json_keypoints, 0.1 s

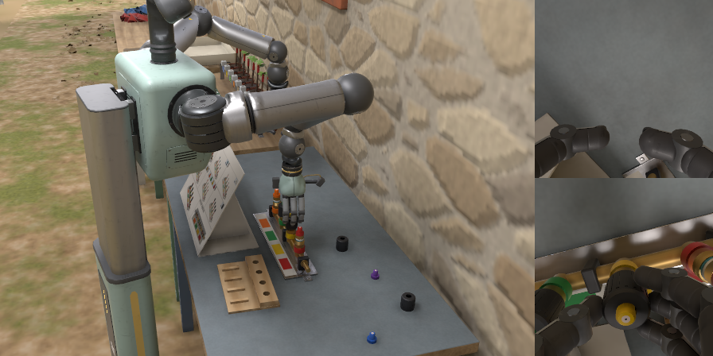R 391 -66 117, 0 -2 -100, -36 -93 1, 31, tips 0 -23 145, 23 17 145, 0 25 148, -23 17 145. L 560 346 199, 1 0 -100, 63 -77 1, 20, tips 0 20 129, 23 -102 129, 0 -18 130, -23 -102 129. Base. Camera -346 -1374 1006, 40 80 -45, 89 -45 0
{"right": {"points": [390.4, -63.7, 236.8, 400.1, -41.9, 116.5, 381.5, -89.3, 117.2], "thumb": [0.0, -23.4, 144.5], "index": [23.0, 16.7, 145.0], "middle": [0.0, 25.3, 147.5], "ring": [-23.0, 16.8, 145.1]}, "left": {"points": [558.8, 346.1, 318.7, 572.3, 330.2, 198.9, 547.0, 361.0, 198.6], "thumb": [0.0, 19.9, 129.0], "index": [23.0, -102.3, 129.1], "middle": [0.0, -17.6, 130.4], "ring": [-23.0, -102.5, 129.2]}, "base": [0.0, 0.0, 0.000]}

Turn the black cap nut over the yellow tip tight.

{"right": {"points": [391.0, -64.1, 236.9, 404.8, -53.4, 116.8, 378.0, -77.7, 117.0], "thumb": [0.0, -15.1, 142.1], "index": [23.0, 16.5, 145.0], "middle": [0.0, 15.2, 145.2], "ring": [-23.0, 16.5, 145.2]}, "left": {"points": [558.6, 345.7, 318.4, 572.2, 329.8, 198.6, 546.7, 361.0, 198.3], "thumb": [0.0, 20.0, 129.1], "index": [23.0, -102.5, 128.8], "middle": [0.0, -17.8, 130.3], "ring": [-23.0, -102.4, 129.3]}}
